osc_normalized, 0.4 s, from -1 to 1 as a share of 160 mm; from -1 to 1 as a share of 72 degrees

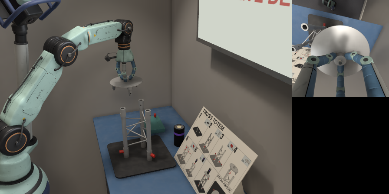R 324 483 379, -1 0 -100, -8 100 0, 25, tips 0 -20 146, 17 11 146, -18 11 146. Base. Camera 622 -835 858, -14 91 -40, 99 13 -4

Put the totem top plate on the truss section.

[0.192, -0.345, -0.045, 0.007, -0.001, 0.173, 0.85, 0.000, 0.000, 0.000, 0.000, 0.000, 0.000, 0.000, 0.000, 0.000, 0.000, 0.000, 0.000]
